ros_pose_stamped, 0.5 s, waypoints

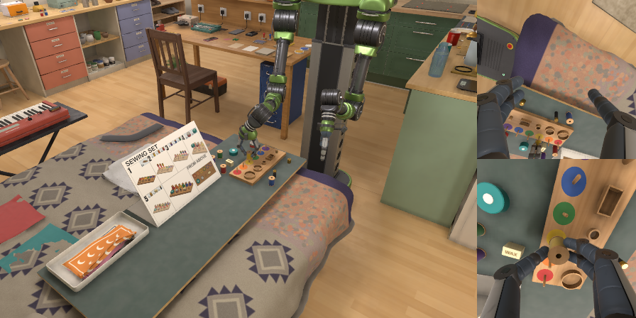R 589 -120 74, -2 4 -100, -34 94 5, 20, tips 0 -18 144, 12 19 146, -12 19 146. L 517 231 177, 1 0 -100, 94 34 1, 100, tips 0 59 146, 12 -58 146, -12 -58 146. Base. Camera 1828 671 1042, -68 -47 -56, -56 83 -1
right_pose: {position: {x: 0.5894, y: -0.1201, z: 0.0742}, orientation: {x: 0.172, y: -0.985, z: -0.022, w: 0.005}}
right_gripper: {position: 0.0203}
right_thumb: {thumb_x: 0.0000, thumb_y: -0.0184, thumb_z: 0.1445}
right_index: {index_x: 0.0115, index_y: 0.0188, index_z: 0.1462}
right_middle: {middle_x: -0.0115, middle_y: 0.0194, middle_z: 0.1461}
left_pose: {position: {x: 0.5173, y: 0.2305, z: 0.1772}, orientation: {x: 0.575, y: 0.818, z: 0.002, w: 0.004}}
left_gripper: {position: 0.0998}
left_thumb: {thumb_x: 0.0000, thumb_y: 0.0588, thumb_z: 0.1457}
left_index: {index_x: 0.0115, index_y: -0.0580, index_z: 0.1464}
left_middle: {middle_x: -0.0115, middle_y: -0.0581, middle_z: 0.1464}
base: {forward: 0.0000, left: 0.0000, turn_left: 0.000}

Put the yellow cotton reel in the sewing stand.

right_pose: {position: {x: 0.5901, y: -0.1200, z: 0.0636}, orientation: {x: 0.172, y: -0.985, z: -0.022, w: 0.005}}
right_gripper: {position: 0.0054}
right_thumb: {thumb_x: 0.0000, thumb_y: -0.0037, thumb_z: 0.1389}
right_index: {index_x: 0.0115, index_y: 0.0062, index_z: 0.1415}
right_middle: {middle_x: -0.0115, middle_y: 0.0070, middle_z: 0.1415}
left_gripper: {position: 0.0999}
left_thumb: {thumb_x: 0.0000, thumb_y: 0.0591, thumb_z: 0.1457}
left_index: {index_x: 0.0115, index_y: -0.0583, index_z: 0.1471}
left_middle: {middle_x: -0.0115, middle_y: -0.0583, middle_z: 0.1471}
